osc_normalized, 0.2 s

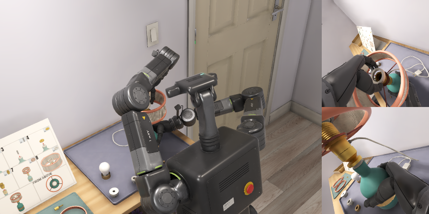R 485 -35 834, -24 91 -34, 97 26 1, 96, tips 15 -11 123, 20 104 124, 4 97 125, -12 99 122, -27 97 106. L 487 -42 1035, 0 0 -100, -34 -94 0, 45, tips 15 -16 124, 24 -76 125, 7 -76 125, -10 -42 56, -22 -42 51. Base. Camera -534 694 1910, 63 -51 -58, -65 -76 -3

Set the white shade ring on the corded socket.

[0.000, 0.000, 0.000, 0.000, 0.000, 0.000, -0.71, 0.000, 0.000, 0.000, 0.000, 0.000, 0.000, 0.000, 0.000, 0.000, 0.000, 0.000, 0.000, 0.000, 0.000, 0.000, -0.008, 0.006, -0.028, 0.000, 0.000, 0.000, 0.36, 0.000, 0.000, 0.000, 0.000, 0.000, 0.000, 0.000, 0.000, 0.000, 0.000, 0.000, 0.000, 0.000, 0.000, 0.000, 0.000, 0.000, 0.000]
